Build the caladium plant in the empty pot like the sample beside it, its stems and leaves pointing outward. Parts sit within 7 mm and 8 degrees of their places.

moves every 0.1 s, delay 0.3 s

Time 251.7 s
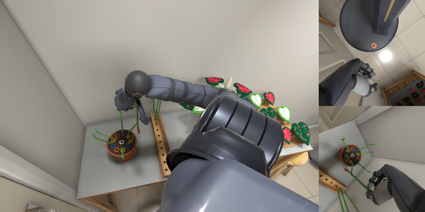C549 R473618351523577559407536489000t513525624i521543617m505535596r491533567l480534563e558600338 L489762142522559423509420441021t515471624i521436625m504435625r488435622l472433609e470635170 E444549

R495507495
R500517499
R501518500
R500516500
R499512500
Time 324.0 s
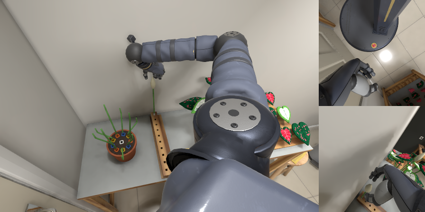C549 R492619401479594527590507544042t515518624i523576625m506575625r490540566l479539559e554559354 L489762142522559423509420441021t515471624i521436625m504435625r488435622l472433609e470635170 E444549

R500514499
R500509500
hold
hold
hold
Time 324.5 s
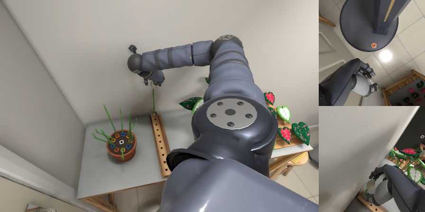C549 R492630401479594527590507544042t515518624i523576625m506575625r490540566l479539559e552562355 L489762142522559423509420441021t515471624i521436625m504435625r488435622l472433609e470635170 E444549

Rt500504501i499498501m499498501
R500500500
Rt500505500i500498500
Rt500506500i500498501m499498501
Rt500507499i500498500m499498500
Rm499497500
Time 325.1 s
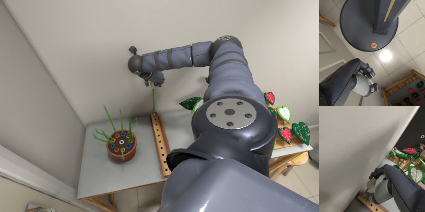C549 R492631401479594527590507544039t515521625i523574626m506574626r490540566l479539559e552562355 L489762142522559423509420441021t515471624i521436625m504435625r488435622l472433609e470635170 E444549

Rt501506500i500498501m499497500
Rt501505500i500498500m499497500
Rt501505500i500498500m499497500
Rt501506500i500497500m500497500
Rt500507499m500496499
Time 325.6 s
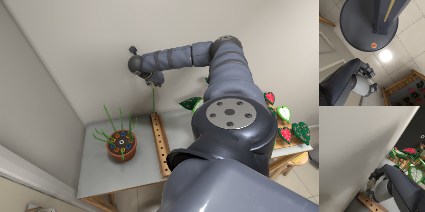C549 R492631401479594527590507544026t515530625i523572627m504570627r490540566l479539559e552562355 L489762142522559423509420441021t515471624i521436625m504435625r488435622l472433609e470635170 E444549

Rt500508498
Rt499508498i499496499
R498495499
R497489499
R498482499m500496499
R499477499
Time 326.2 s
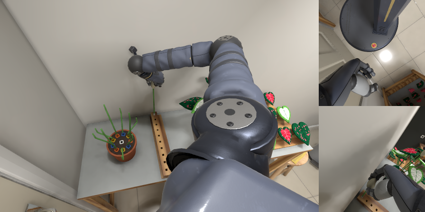C549 R492631401479594527590507544021t516533625i522569627m503569627r490540566l479539559e552562355 L489762142522559423509420441021t515471624i521436625m504435625r488435622l472433609e470635170 E444549

R499470500
R498466499500499500500
R493461493500495500500
R485460484500489500500
R476463475499480501500e503490499
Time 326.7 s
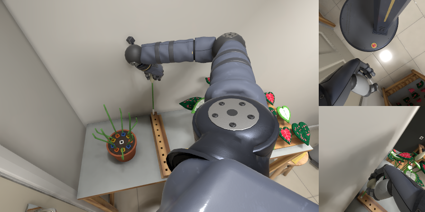C549 R491619400479594527589507544021t515533625i522569627m503569627r490540566l479539559e553560355 L489762142522559423509420441021t515471624i521436625m504435625r488435622l472433609e470635170 E444549

R470468468498473501500e503490499
R468471464499471501500
R468472462499470501500
R469473462499470500500
R471475462499470500500
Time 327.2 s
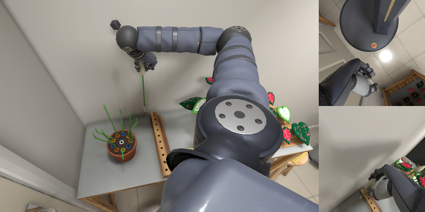C549 R479599388470594517570509571021t515533625i522569627m503569627r490540566l479539559e555555354 L489762142522559423509420441021t515471624i521436625m504435625r488435622l472433609e470635170 E444549

R472478462499470500500
R474480461500470500500
R477484462500470501500
R480488462500470501500e499495500
R484494463501470501500e501496500
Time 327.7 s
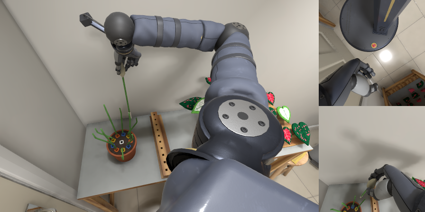C549 R463586366466594498521510597021t515533625i522569627m503569627r490540566l479539559e553553355 L489762142522559423509420441021t515471624i521436625m504435625r488435622l472433609e470635170 E444549

R487501465501470501500e504499499
R492511471500472500500
R495517478500476501500
R498521487500485501500
R500522495500493501500
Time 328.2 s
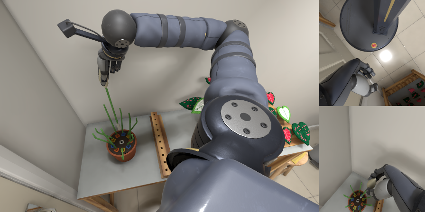C548 R454583345471594482465508593021t515533625i522569627m503569627r490540566l479539559e552552355 L489762142522559423509420441021t515471624i521436625m504435625r488435622l472433609e470635170 E444549

R500522500
R500521501
R500517500
R500512499
R501506500
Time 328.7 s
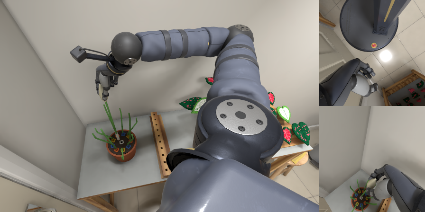C549 R453593340475594476447507585021t515533625i522569627m503569627r490540566l479539559e556554354 L489762142522559423509420441021t515471624i521436625m504435625r488435622l472433609e470635170 E444549

R500502500
R500500500
hold
hold
R500502500501499499500
